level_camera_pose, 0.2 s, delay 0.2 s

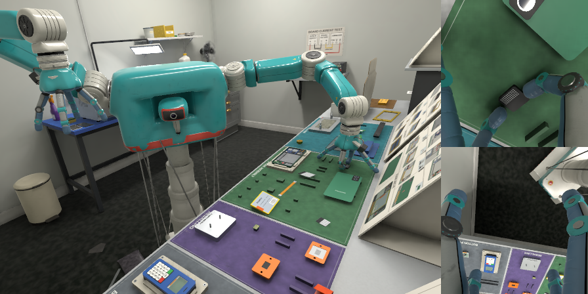R -380 159 607, 1 100 -1, 94 0 34, 126, tips 0 -73 123, 72 0 123, 0 72 123, -72 0 123. L 410 444 807, 1 100 0, -69 0 -73, 29, tips 0 21 111, 96 0 109, 0 -21 111, -96 0 108. Base. Camera 447, -3 39 92, 100 7 0
R405540402501600499594500534126t500500500i500500500m500500500r500500500 L603611452501600500431500427029t500500500i500500500m500500500r500500500 B500500500

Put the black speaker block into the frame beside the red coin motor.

L603612452501600499431500427022t500495500i501500499m500504500r501500501
